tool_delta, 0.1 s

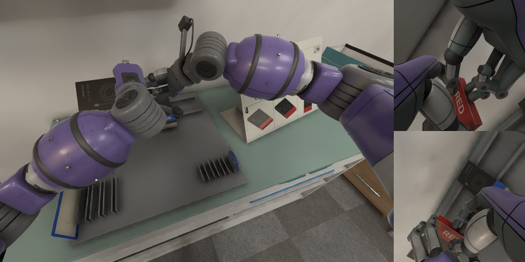R -156 254 383, -98 20 -6, 12 77 63, 18, tips 15 30 125, 23 63 125, 6 63 125, -10 40 66. L -187 267 386, -45 73 52, 16 63 -76, 81, tips 13 2 124, 24 -93 126, 6 -94 126, -10 -43 56. Base. Head -19 49. Camera 489, 0 76 65, 100 0 0

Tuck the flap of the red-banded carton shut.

R499503495501500500510t500497500i500508500m500504501r500500500 L502500499500500500485t503471500i499516501m500511500r500500500 B500500500
